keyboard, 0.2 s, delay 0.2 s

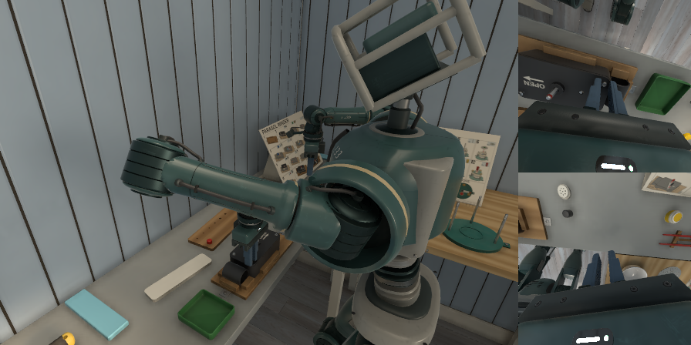R 192 466 1000, 0 100 0, 22 0 98, 15. L -18 567 642, 0 100 0, -50 0 -87, 14. Base. Camera 1494, 0 43 90, 100 -1 0

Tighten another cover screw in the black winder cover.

L> q24
